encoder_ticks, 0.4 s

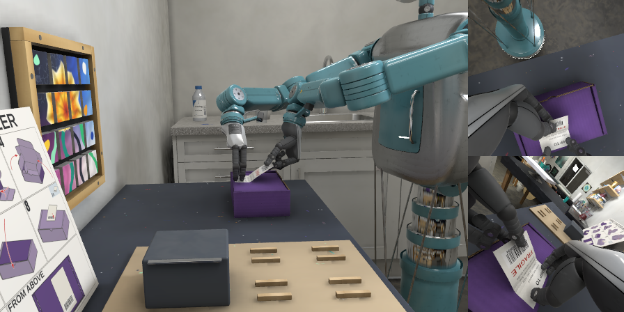R joints 72 7 -58 49 81 -68 -53, 592 -11 80, 1 0 -100, 14 99 0, 38, tips 15 20 124, 21 73 125, 4 72 125. L joints 81 -1 -94 86 48 -96 -74, 507 -2 101, 84 32 -44, 43 10 90, 0, tips 15 -38 124, 17 -50 125, 6 -45 63. Torso joints 299. Base. Camera 782 998 322, -17 -97 -18, -98 18 -2
2867,2126,1384,2603,2971,1274,1442,38,15,20,124,21,73,125,4,72,125,2967,2042,981,3027,2597,958,1208,0,15,-38,124,17,-50,125,6,-45,63,299,0,0,2048

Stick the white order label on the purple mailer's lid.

2862,2123,1385,2591,2974,1277,1431,39,14,21,125,21,74,125,4,76,126,2968,2041,981,3025,2598,958,1207,15,15,-27,124,15,-71,123,6,-45,68,299,0,0,2048
